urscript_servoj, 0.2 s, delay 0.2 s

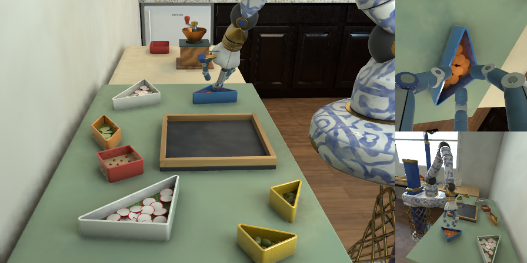R joints 12 29 -27 124 -17 2 74, 430 -327 77, 25 -44 -86, -5 -89 45, 29, tips 0 -23 147, 20 11 146, -20 11 146. Torso joints 531. Base. Camera 553 842 459, -5 -90 -43, -100 6 1
servoj([0.2018, 0.5110, -0.4785, 2.1585, -0.3006, 0.0412, 1.2840])
rq_move(202)
set_thumb([0.000, -0.023, 0.147])
set_index([0.020, 0.011, 0.146])
set_middle([-0.020, 0.011, 0.146])
set_torso([0.531])
set_base([0.000, 0.000, 0.0000])

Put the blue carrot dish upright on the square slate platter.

servoj([0.2064, 0.5853, -0.4916, 2.1754, -0.2996, -0.0554, 1.2736])
rq_move(201)
set_thumb([0.000, -0.022, 0.147])
set_index([0.019, 0.012, 0.147])
set_middle([-0.019, 0.011, 0.147])
set_base([0.000, 0.000, 0.0001])
